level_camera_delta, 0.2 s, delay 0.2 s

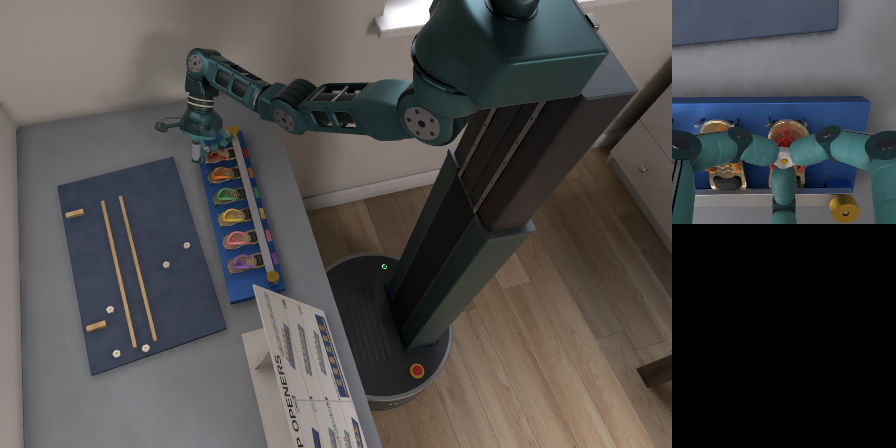R -238 1073 800, -1 100 0, 23 0 97, 11, tips 0 -14 136, 12 7 135, -12 7 135. Base. Camera 1135, 7 87 49, 100 -9 0

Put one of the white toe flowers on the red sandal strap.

R500513502499502499489t500501499i497499499m503498498 B500500500
